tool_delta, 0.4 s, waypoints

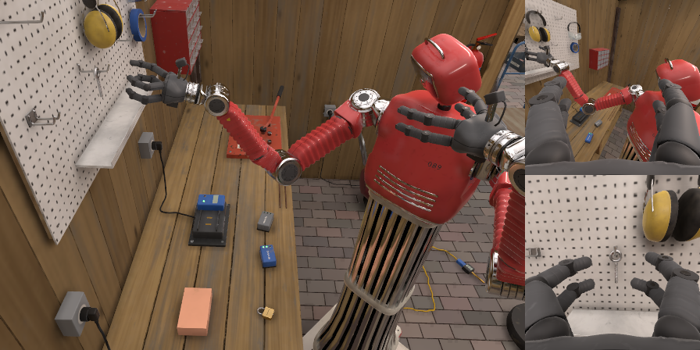R -333 448 950, -96 -26 -6, -6 1 100, 73, tips 18 -35 135, 18 55 147, -18 34 135, -18 -35 134. L 358 365 681, -39 7 92, 91 -12 39, 126, tips 18 74 147, 18 -74 147, -18 -74 147, -18 74 147. Camera 1274, 2 63 78, 100 -4 0

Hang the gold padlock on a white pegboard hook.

R451465368493479502497t500499500i500494500m500500500r500500500 L500500500500500500500
